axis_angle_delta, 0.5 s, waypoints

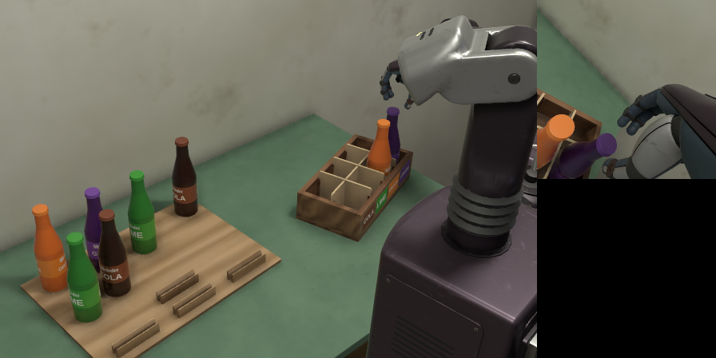R 492 -590 210, 6 -5 -100, 100 -8 6, 36, tips 13 15 105, 20 63 105, 5 63 105, -8 34 55, -18 33 50. Base. Camera -159 553 915, 54 -62 -58, -75 -66 1

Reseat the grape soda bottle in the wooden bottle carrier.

position: 0.6 0.0 -3.5; rotation: -0.43 0.45 -0.78 0.1; gripper: 3.6; thumb: 0.0 0.0 0.0; index: 0.0 0.0 0.0; middle: 0.0 0.0 0.0; ring: 0.0 0.0 0.0; little: 0.1 0.0 0.0
base: 0.0 0.0 0.0
